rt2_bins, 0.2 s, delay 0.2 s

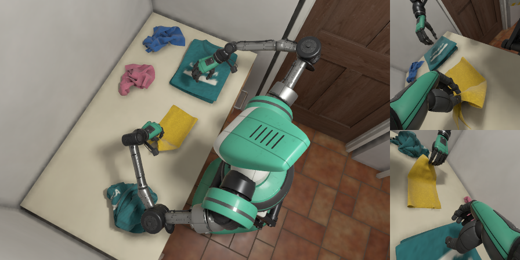R 406 -350 951, 12 13 -98, 72 68 17, 40, tips 15 19 124, 21 74 125, 4 75 125, -13 75 121, -28 77 109. L 471 19 924, 0 1 -100, 20 98 1, 0, tips 17 -44 124, 24 -59 125, 4 -53 125, -13 -50 122, -27 -52 109. Base. Camera 142 349 2187, 14 -33 -93, -90 -43 2

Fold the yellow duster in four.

0 128 128 128 128 128 128 147 128 128 128 128 128 128 128 128 128 128 128 128 128 128 128 125 111 131 128 128 128 255 128 128 128 128 128 128 128 128 128 128 128 128 128 128 128 128 128 128
